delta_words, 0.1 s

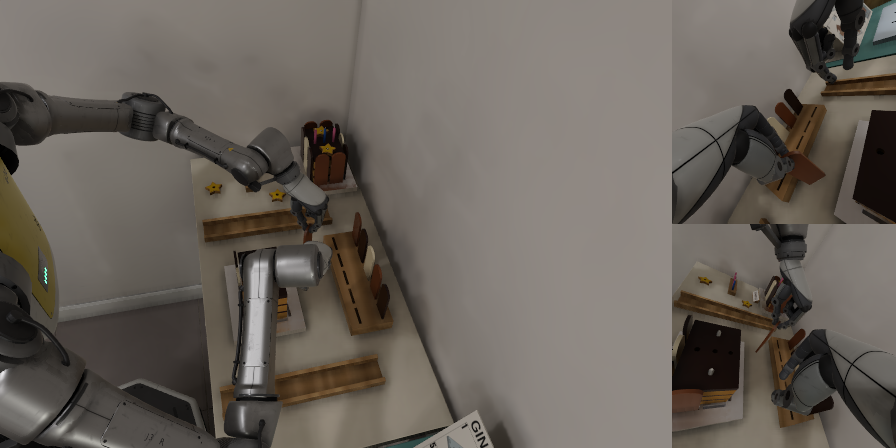R 6 897 611, -1 100 2, 30 -1 95, 9, tips 16 33 134, 17 68 135, 7 47 80, -11 43 71. L 2 922 784, 2 100 -1, -92 2 39, 0, tips 18 -44 133, 18 -60 134, 7 -49 68, -11 -47 60. Base. Camera 1105, 6 75 65, 100 -8 0

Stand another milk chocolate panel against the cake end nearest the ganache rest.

R right 34 up 2 away 4 cw 9t500500500i500500500m500500500r500500500 L left 26 down 1 away 9 tipnear 1 cw 10t503471486i506529485m500500500r500500500 B500500500
